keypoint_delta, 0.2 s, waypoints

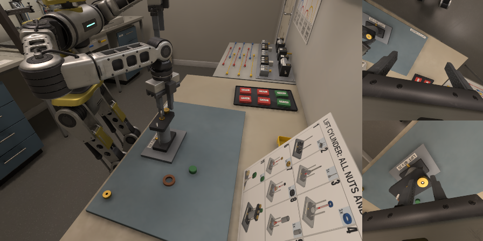R -71 375 572, 0 100 0, 67 0 74, 35. L -94 167 826, 0 100 0, 7 0 100, 110. Base. Camera 526, -3 60 80, 100 5 0

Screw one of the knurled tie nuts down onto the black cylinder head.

R500500500523500488478500512 B500500500
